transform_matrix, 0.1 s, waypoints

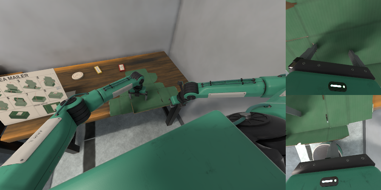R 378 -365 851, 24 11 -96, -12 -98 -15, 0. L 571 -193 795, 0 0 -100, -51 -86 0, 109. Base. Head -24 52. Camera 120 -32 1446, 56 -25 -79, -41 -91 0
right matrix: 0.962 -0.125 0.242 0.378 -0.155 -0.981 0.112 -0.365 0.224 -0.146 -0.964 0.851; gripper: 0.000
left matrix: 0.857 -0.515 0.001 0.571 -0.515 -0.857 -0.001 -0.193 0.002 0.000 -1.000 0.795; gripper: 0.109
base: 0.000 0.000 0.000
head: -0.417 0.907

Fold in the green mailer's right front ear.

right matrix: 0.965 -0.128 0.231 0.392 -0.156 -0.982 0.108 -0.382 0.213 -0.140 -0.967 0.811
left matrix: 0.858 -0.513 -0.003 0.571 -0.513 -0.858 -0.005 -0.192 0.000 0.006 -1.000 0.787; gripper: 0.110
head: -0.415 0.906
